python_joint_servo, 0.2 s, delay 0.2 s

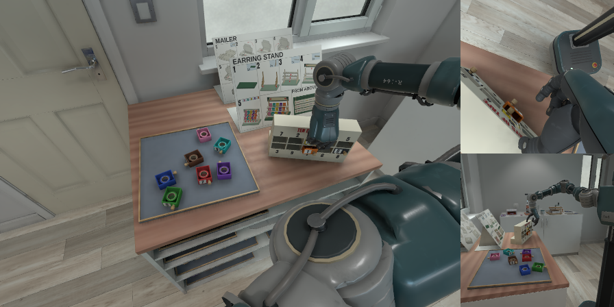R joints 59 123 -76 107 -81 80 30, 194 -604 982, 32 -43 -84, -64 55 -53, 39, tips 15 9 124, 15 82 125, 6 44 74, -10 41 66, -21 39 59. Torso joints 701. Base. Head -50 48. Camera 101 -67 1421, 43 -51 -74, -77 -64 0
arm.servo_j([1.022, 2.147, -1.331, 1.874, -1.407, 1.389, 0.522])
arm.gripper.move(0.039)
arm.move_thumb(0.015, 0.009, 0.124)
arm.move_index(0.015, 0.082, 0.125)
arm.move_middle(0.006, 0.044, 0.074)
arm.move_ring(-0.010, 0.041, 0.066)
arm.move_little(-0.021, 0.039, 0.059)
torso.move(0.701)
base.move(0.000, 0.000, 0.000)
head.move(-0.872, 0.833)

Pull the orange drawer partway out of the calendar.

arm.servo_j([0.934, 2.091, -1.318, 1.889, -1.526, 1.443, 0.363])
arm.gripper.move(0.017)
arm.move_thumb(0.015, 0.025, 0.124)
arm.move_index(0.015, 0.070, 0.125)
arm.move_middle(0.006, 0.044, 0.075)
